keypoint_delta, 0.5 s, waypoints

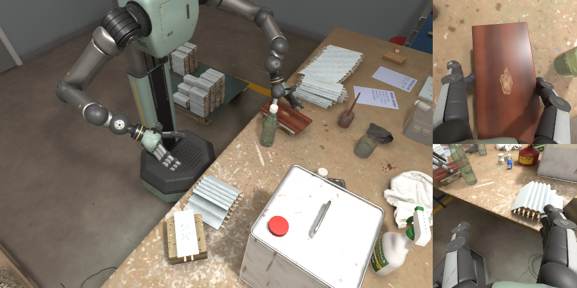R -135 809 659, 86 51 -9, -10 0 -100, 126, tips 0 -76 145, 23 75 146, 0 74 147, -23 75 146. L 334 879 947, 33 82 -46, -82 1 -57, 105, tips 0 64 146, 23 -84 143, 0 -59 148, -23 -78 145. Camera 938, 1 76 65, 100 -1 0

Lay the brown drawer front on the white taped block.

R500500500t500501500i500500500m500499500r500500500 L499512500512499508488500492t500462500i500495496m500560488r500499499
